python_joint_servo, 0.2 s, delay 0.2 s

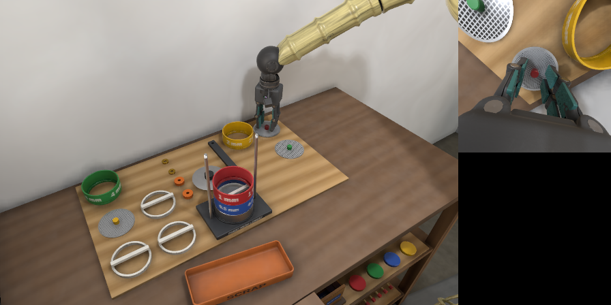R joints 122 47 32 94 113 58 -65, 778 -420 42, 0 0 -100, 100 7 0, 36. Torso joints 597. Base. Camera 424 496 748, 37 -66 -65, -88 -47 -3
arm.servo_j([2.136, 0.825, 0.563, 1.636, 1.970, 1.013, -1.134])
arm.gripper.move(0.036)
torso.move(0.597)
base.move(0.000, 0.000, 0.000)

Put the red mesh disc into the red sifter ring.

arm.servo_j([2.122, 0.824, 0.562, 1.634, 1.963, 0.998, -1.132])
